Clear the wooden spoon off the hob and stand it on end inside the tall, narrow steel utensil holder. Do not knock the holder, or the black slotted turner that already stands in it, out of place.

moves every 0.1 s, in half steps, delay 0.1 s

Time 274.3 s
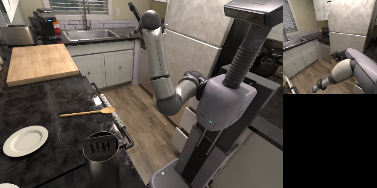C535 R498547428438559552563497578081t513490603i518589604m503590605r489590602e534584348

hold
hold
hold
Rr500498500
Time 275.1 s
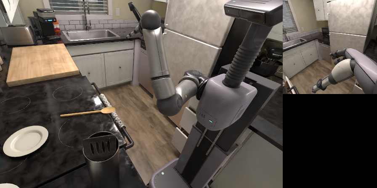C535 R498547428438559552563497578081t513490603i519589604m504590605r490568602e534584348

Rr501489468
Rr501498485
Rr500500495
R501500498500502500500t500505501i500492501m500495500
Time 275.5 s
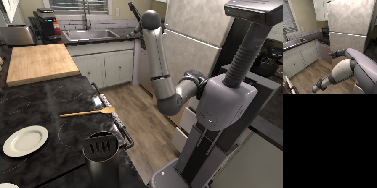C535 R498547428438559552563497578081t513489603i520589604m505590605r491535558e534584348

R497510497496508501500t500512501m500488500r500500499
R492520493489516501500t500509501
R486534492483526501500i500495500m500495500
R481542488477532500500t500501500i500499500
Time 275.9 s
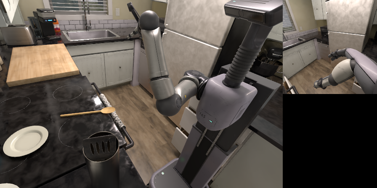C535 R498549427440560553565498576069t513499605i520581605m505580605r492534556e533585348

R479548487475538501500t500510501i500495501m500496500r500500499
R477550487475538501500t500501500i501500500m500499500r500499500
R477552487475540501500t500508500i500496500m500496500r500500499
R477552487473538500500t500497499i500500499m500501500r500500501e474492526
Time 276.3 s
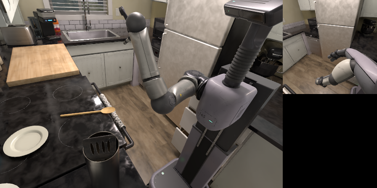C535 R494557425451567556579508560060t513504605i520577606m505577605r492534555e529586352

R479552487473538500500e482482520
R479550487473538500500i500501500m500501500e489472516
R481550488475538501500t500498500e486468519
R479550487475538501500r500500499e488468519
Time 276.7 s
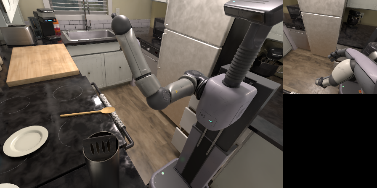C535 R490566423464576554591516539062t513502604i520577605m505577605r492534556e525584355

R478550489474540503500e492462519
R478550489472540502500e498438520
R478552489472540502500e508418521
R479552487473538500500e512406529
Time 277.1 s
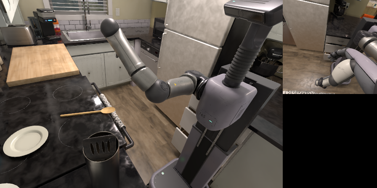C535 R487576422476583549597520514063t513501604i520577605m505577605r492534555e523577359

R479550487475538501500e511406539
R479550487475538501500e506414552
R479552487474538503500e499426558
R479552487474538503500e493442565
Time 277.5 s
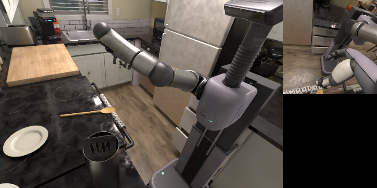C535 R483585420486590541597520489063t513501604i520577605m505577605r492534555e525562365

R481552488474538503500e487456565
R481550488473538500500e483472564
R481550488473540500500e478484560
R481552488473540500500e478490560
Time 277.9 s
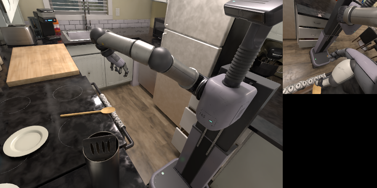C535 R479594417493595529592517465063t513501604i520577605m505577605r492534555e523554375

R480552490474540503500e481492559
R480552490474540503500e482494561
R480552490474540503500e484496562
R480552490473538500500e484498562
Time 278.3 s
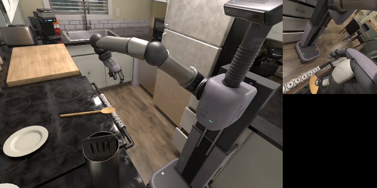C535 R475603415498599515581510442063t513501604i520577605m505577605r492534555e520552385

R480552490473538500500e486500563
R480552490473538500500e488502561
R480554490474540503500e489508553
R482554491474540503500e487512544
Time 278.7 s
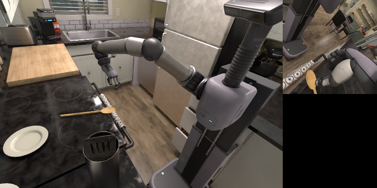C535 R472612413500600499566500425063t513501604i520577605m505577605r492534555e517552396

R482552491474540503500e484518539
R482552491475538501500e485520537
R482554491475538501500
R482552491475538501500
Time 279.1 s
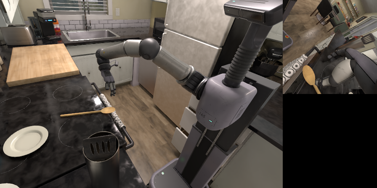C535 R468621411497599485547488412063t513501604i520577605m505577605r492534555e515555403

R486546492479534502500
R490534493483526501500
R495520494489516501500
hold
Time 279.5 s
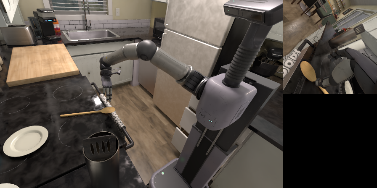C535 R465630410493596473528476407063t513501604i520577605m505577605r492534555e513558407

hold
hold
hold
hold
